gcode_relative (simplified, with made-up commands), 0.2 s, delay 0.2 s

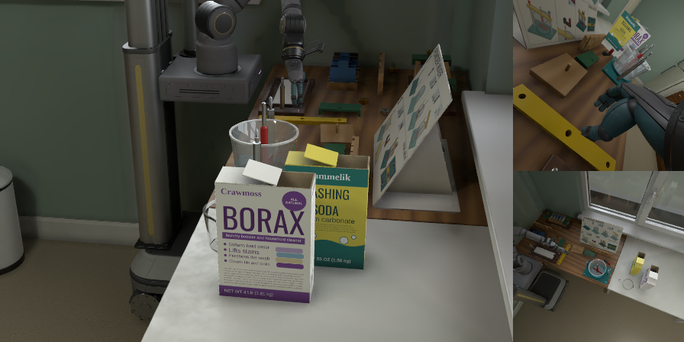R 352 -272 73, 8 0 -100, 3 -100 0, 41, tips 13 12 104, 17 66 105, 3 66 105. Base. Camera 587 -2327 821, -16 89 -42, 99 17 -1

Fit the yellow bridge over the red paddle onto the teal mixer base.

G91 G1 X0.4 Y0.7 Z-0.2 A0.0 B0.0 C0.0 S41.1
